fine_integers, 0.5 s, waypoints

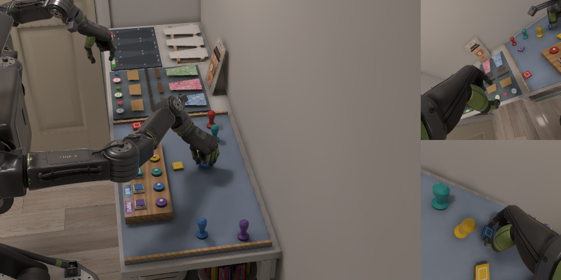R 612 43 832, 1 -1 -100, 93 -37 1, 15, tips 15 25 124, 16 66 125, 6 43 71, -10 40 63, -21 39 57. L 324 384 1029, 0 -1 -100, -99 -13 0, 26, tips 15 -18 125, 15 -76 126, 6 -43 74, -10 -40 66, -22 -39 59. Base. Camera 368 -1354 2046, 14 77 -62, 98 -17 1
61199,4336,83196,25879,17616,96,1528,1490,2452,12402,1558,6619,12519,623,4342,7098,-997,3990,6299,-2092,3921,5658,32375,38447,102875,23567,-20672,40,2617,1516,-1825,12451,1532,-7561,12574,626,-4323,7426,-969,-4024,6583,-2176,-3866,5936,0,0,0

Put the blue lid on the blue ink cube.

54358,1069,86735,24853,19175,166,98,1595,3857,12034,1729,5289,12147,630,4350,6505,-981,4074,5761,-2069,3930,5261,32349,38477,102876,23582,-20683,51,2637,1520,-1756,12446,1533,-7538,12572,625,-4328,7441,-978,-4007,6546,-2159,-3867,5940,-65,-13,2
